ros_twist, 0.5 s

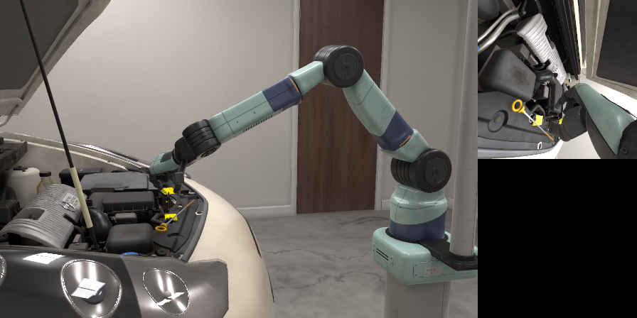R 151 682 926, 61 -14 -78, 40 91 15, 18, tips 15 24 124, 15 69 125, 6 44 75, -10 40 66, -22 39 60. Camera -1082 713 1211, 97 -18 -17, -19 -98 0

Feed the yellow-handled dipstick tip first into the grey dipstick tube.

twist: {linear: {x: 0.012, y: 0.010, z: -0.008}, angular: {x: -0.03, y: -0.02, z: 0.07}}
gripper: {position: 0.018}
thumb: {thumb_x: 0.000, thumb_y: 0.000, thumb_z: 0.000}
index: {index_x: 0.000, index_y: 0.000, index_z: 0.000}
middle: {middle_x: 0.000, middle_y: 0.000, middle_z: 0.000}
ring: {ring_x: 0.000, ring_y: 0.000, ring_z: 0.000}
little: {little_x: 0.000, little_y: 0.000, little_z: 0.000}
